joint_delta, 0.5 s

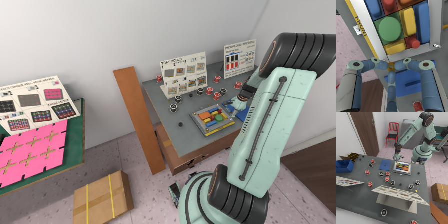R joints 54 34 101 10 41 -13, 282 -418 901, 1 0 -100, 65 -76 0, 16, tips 0 -17 132, 13 8 132, -13 7 132. Torso joints 278. Base. Head -25 52. Camera 40 178 1521, 56 -26 -79, -42 -91 0

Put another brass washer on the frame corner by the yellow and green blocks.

R520513530512461574485t500502498i497498497m503498498 E500499
